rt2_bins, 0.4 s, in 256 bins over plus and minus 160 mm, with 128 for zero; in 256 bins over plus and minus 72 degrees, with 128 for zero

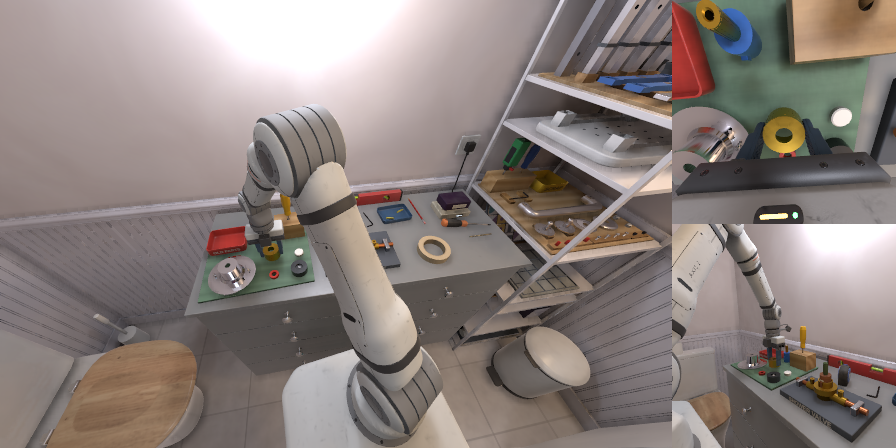R 530 204 49, -1 -1 -100, -7 -100 1, 52. Base. Camera 3 128 664, 68 -20 -70, -28 -96 0

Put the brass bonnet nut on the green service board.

0 128 129 114 128 128 128 157 128 128 128
